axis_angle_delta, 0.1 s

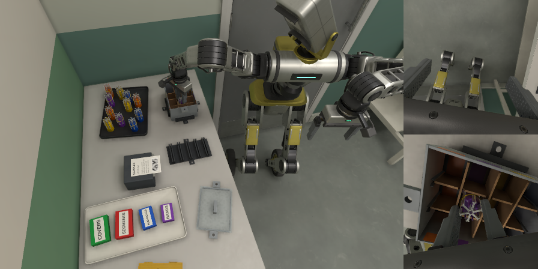R 34 -502 77, 0 1 -100, -72 -70 0, 31. L 404 -7 300, 0 0 -100, 0 -100 0, 110. Base. Camera 852 -421 934, -58 1 -81, 0 100 1

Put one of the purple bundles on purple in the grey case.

right position: -0.1 0.0 0.0; rotation: -0.57 -0.45 -0.68 0.3; gripper: 2.7
left position: 0.0 0.0 0.0
base: 0.0 0.0 0.0
